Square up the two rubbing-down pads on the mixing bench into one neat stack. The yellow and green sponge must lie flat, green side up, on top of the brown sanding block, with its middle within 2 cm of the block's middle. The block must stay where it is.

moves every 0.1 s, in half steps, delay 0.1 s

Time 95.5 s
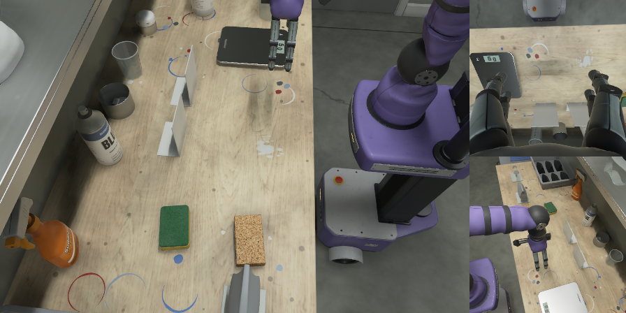C559 R526639411500600500490500401126t518426647i518574647m482574647r482426647e608560409

hold
R493502489500492500500t500506500i500494500m500494500r500506500
R483506472500482502500t500512500i500489500m500489500r500511500
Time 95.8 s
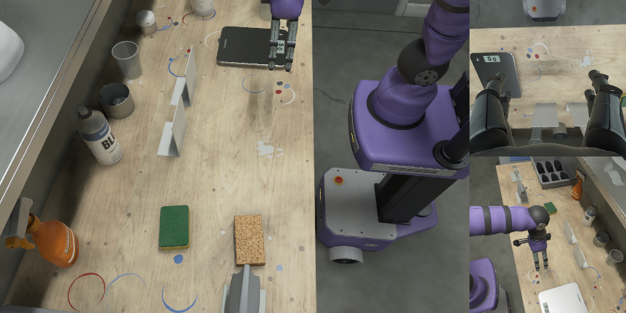C559 R525639410500600500492500400126t518428647i518572647m482572647r482428647e607560409

R470510451500472502500t500511500i500489500m500489500r500511500
R462512434498466502500t500509499i500490499m500490499r500510499
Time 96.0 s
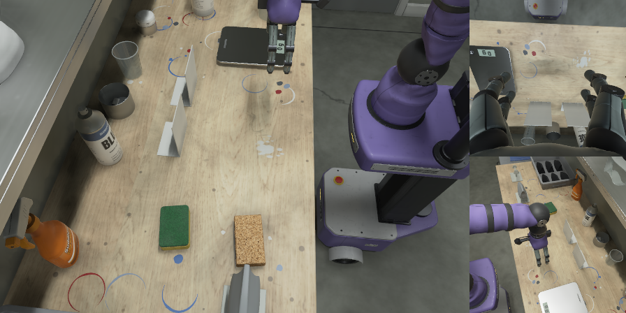C559 R522640405499600500502500400110t518437647i518563647m482563647r482437647e604561409

R455514425498464502500t500506500i500491500m500491500r500509500
R453516425498464502500t500505500i500496500m500496500r500504500
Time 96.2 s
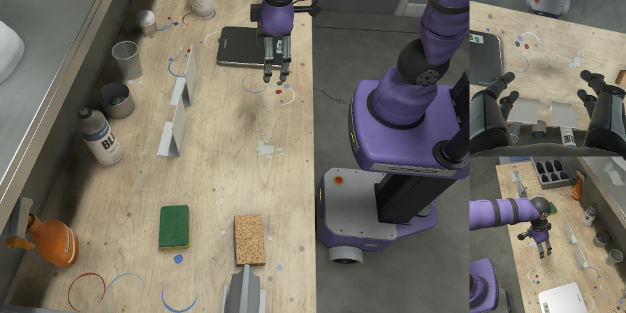C559 R517642397499600499516500401100t518442647i518557647m482557647r482443647e599561408

R453518425498464502500t500499500i500498500m500498500r500502500
R455518425498464502500t500505501i500484500m500484500r500516500
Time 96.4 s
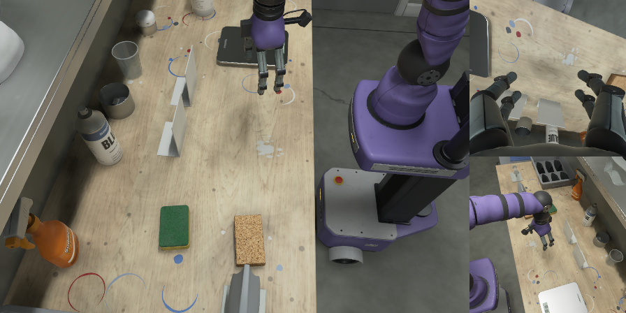C559 R512644389498600499530499405097t518443647i518556647m482556647r482444647e592563407

R455518425500464502500t500499500i500498500m500498500r500502500
R455518425498464504500t500502500i500498500m500498500r500502500
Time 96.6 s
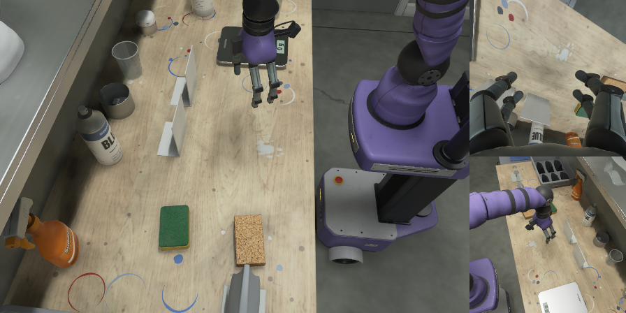C559 R507646381498600499543500410087t518445647i518548647m482548647r482452647e585565406

R453520425498464504500t500501499i500506499m500506499r500494499
R455520427498464502500
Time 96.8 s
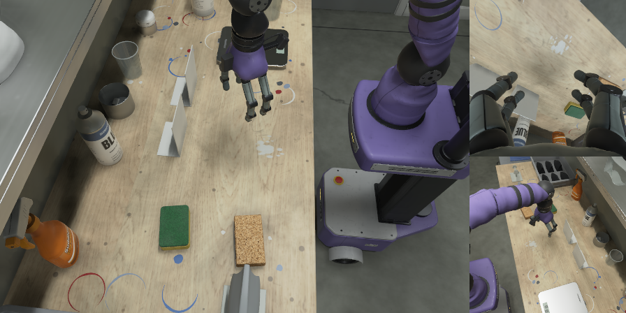C559 R502648372497600498555500416090t518445647i518551647m482551647r482449647e579567404

R455522425498464502500i500503500m500503500r500497500
R455522425498464504500
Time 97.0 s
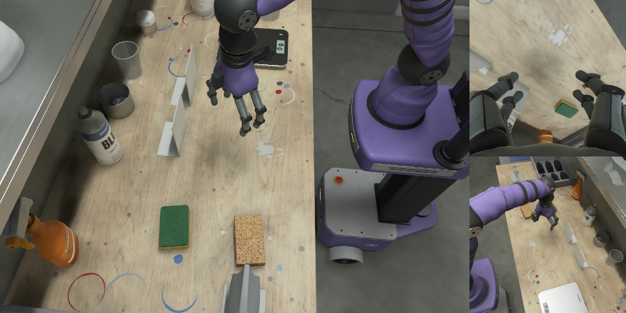C559 R497651364497600497566500425091t518446646i518553646m482553646r482447646e572571401

R455522427498464504500
R455524427498464502500
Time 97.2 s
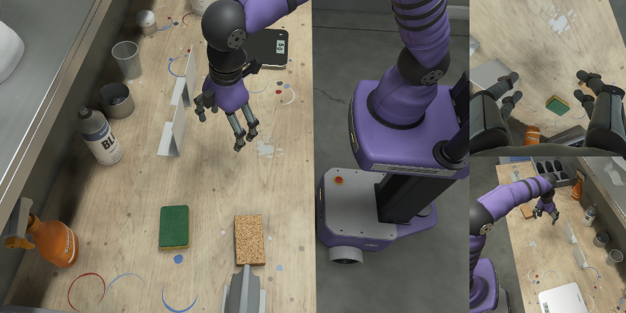C559 R491653356496600496576500435092t518446646i518554647m482554647r482446647e565575398

R455526427498464502500
R455528427498464504500
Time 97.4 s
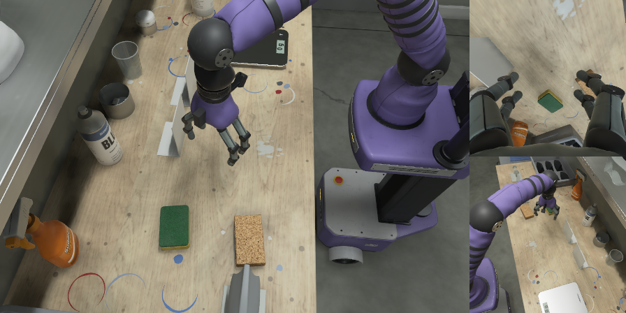C559 R486656348497600495584500446092t518446646i518554647m482554647r482446647e558581394

R457530428498464504500
R455532429498466502500
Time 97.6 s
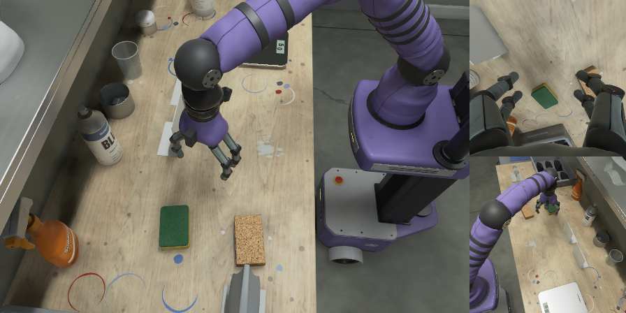C559 R482659340496600495591501458092t518446646i518554647m482554647r482446647e552587390

R455534429498464502500
R458538430498464504500
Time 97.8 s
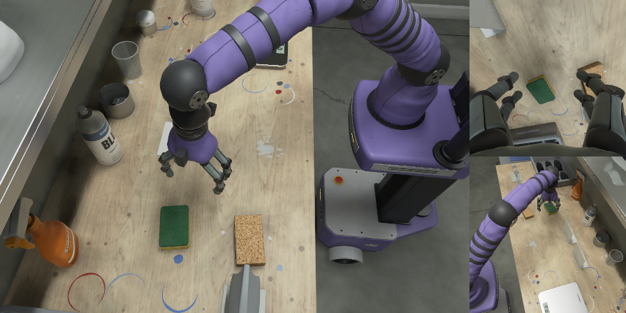C559 R476663332497600494596501471092t518446646i518554647m482554647r482446647e546595384

R463540438498464504500
R468540447498464502500
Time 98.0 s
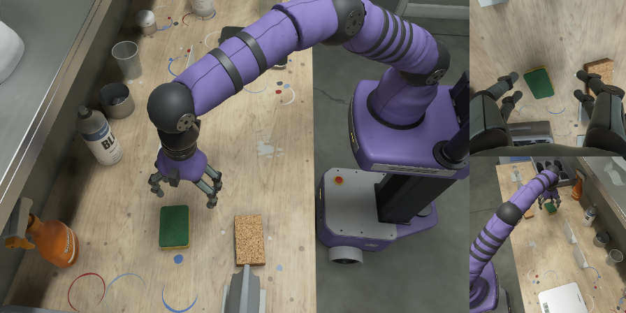C559 R472667325496600493599502484092t518446646i518554647m482554647r482446647e541604379

R475536459498466502500
R482530470500472504500
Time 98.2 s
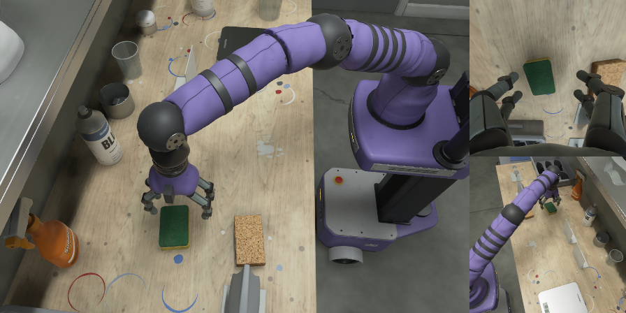C559 R469672320497600492600503498092t518446646i518554647m482554647r482446647e539613374

R490518483500480502500
hold
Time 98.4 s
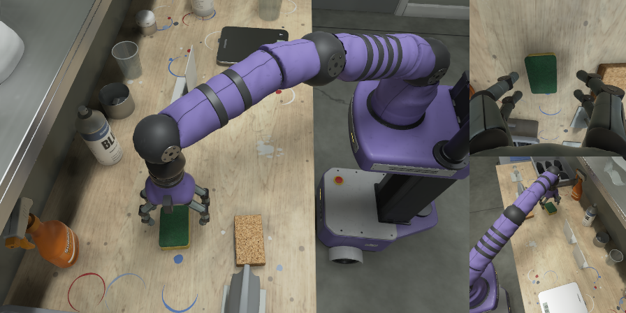C559 R468674318497600492600503506092t518446646i518554647m482554647r482446647e538618371

hold
hold
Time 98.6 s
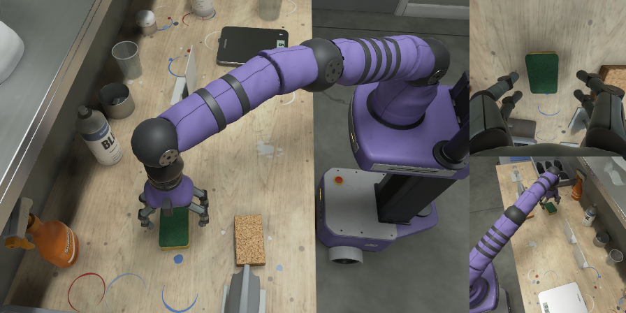C559 R468674318497600492600503507092t518446646i518554647m482554647r482446647e537618371

hold
hold
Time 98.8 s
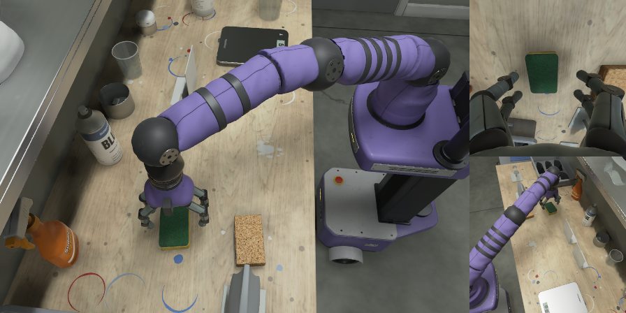C559 R468674318497600492600503507092t518446646i518554647m482554647r482446647e538618371

hold
R500498500
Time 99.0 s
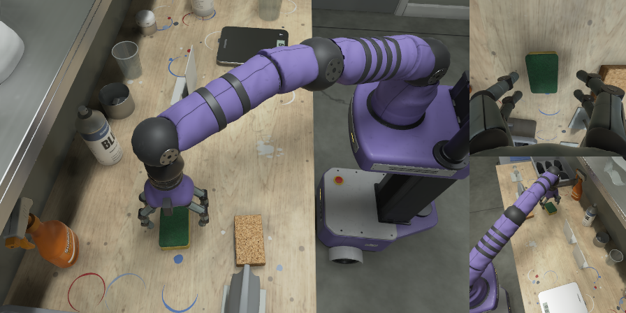C559 R468674318497600492600503507092t518446646i518554647m482554647r482446647e538618371

hold
hold
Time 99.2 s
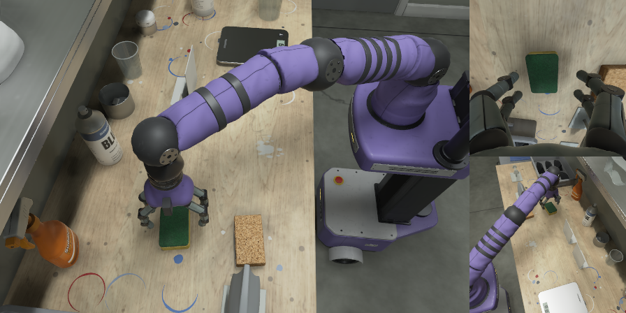C559 R468674318497600492600503506092t518446646i518554647m482554647r482446647e537618371

R494514499498500500500
R488530497496500498500
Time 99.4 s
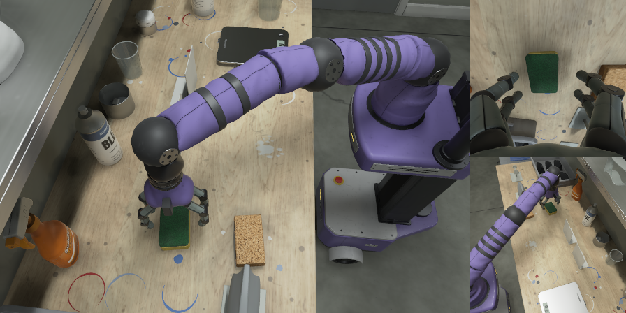C559 R467675318497600491600504507092t518446646i518554647m482554647r482446647e537619371

R485542496494498497500
R489544495496498496500t500505500i500498500m500498500r500502500
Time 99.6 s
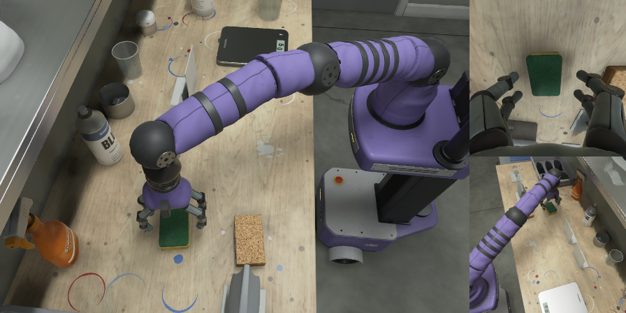C559 R466680317498599489600502507092t518446646i518554647m482554647r482446647e536623370

R494538497t500510500i500492500m500492500r500508500
R498530496498500500500t500512500i500488500m500488500r500512500
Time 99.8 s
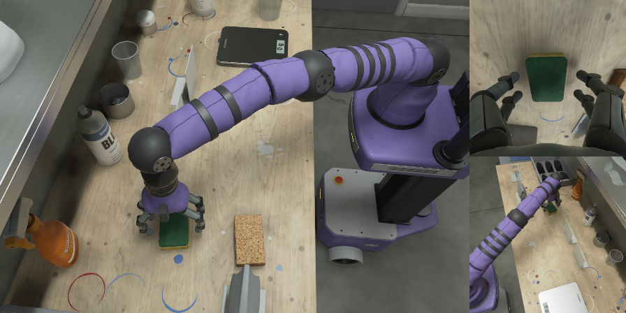C559 R465684317499599488600501507084t518451646i518552647m482552647r482448647e535626370

R500522498i500488500m500488500r500512500
R500514498i500488500m500488500r500512500
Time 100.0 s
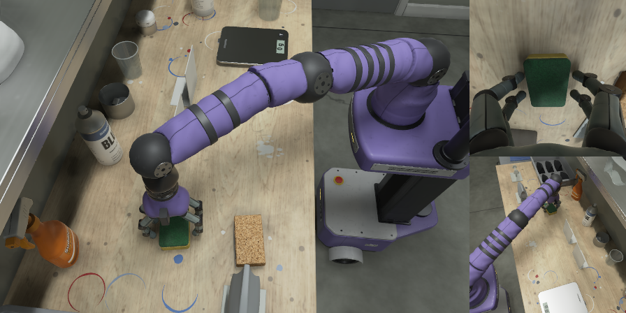C559 R465687316499599487600502507069t518458646i518543647m482543647r482457647e534626371

Rt500503500i500495500m500495500r500505500
Rt500504500i500495500m500495500r500505500
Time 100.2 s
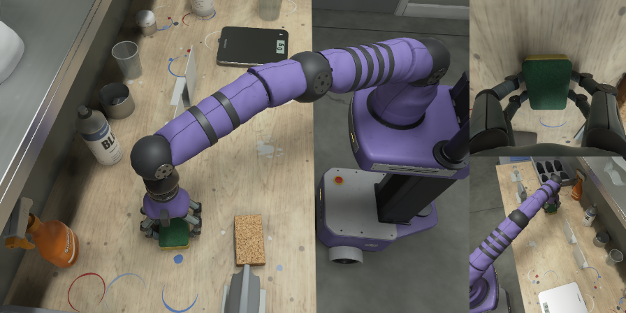C559 R465688316499599488600502507064t518459646i518539647m482539647r482461647e534626371

Rt500504500
Rt500501500i500497500m500498500r500502500
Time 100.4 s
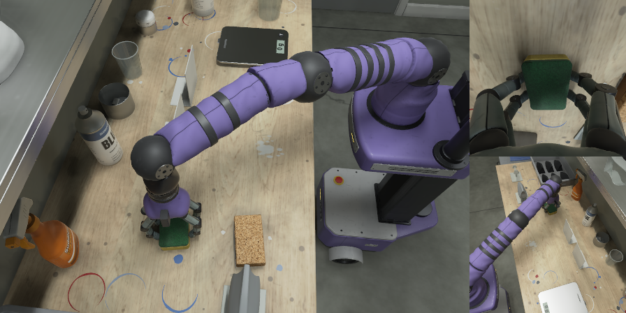C559 R465688316499599487600502507061t518461646i518538647m482538647r482462647e534626371

R500500500t500505500i500492499m500492499r500508499
Rt500506500i500491499m500491499r500509499
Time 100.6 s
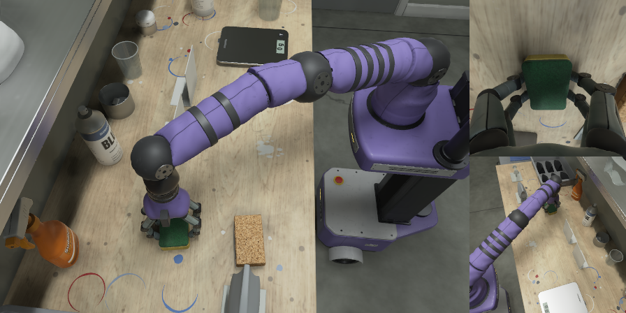C559 R465688316499599487600502507059t518462647i518537647m482537647r482463647e534626371

Ri500491499m500491499r500509499
Rt500506499i500491499m500492499r500509499
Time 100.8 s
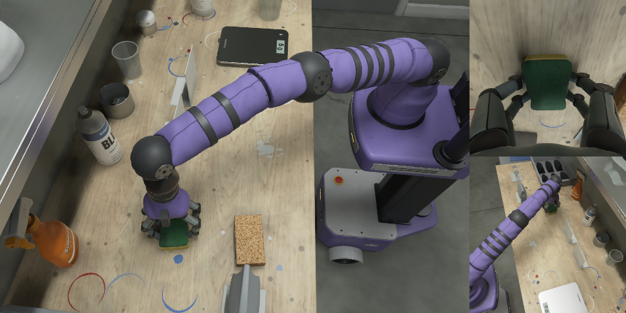C559 R465688316499599487600502507054t518464647i518534646m482534646r482466646e534626371

Rt500504499i500494499m500494499r500506499
R500488502i500496500m500496500r500504500
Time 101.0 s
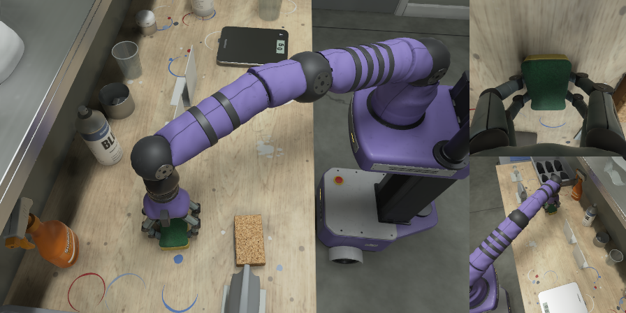C559 R465688316499599487600502507051t518465646i518533646m482533646r482467646e534626371

R502474504m500497500
R506458503t500502500i500497500r500502500
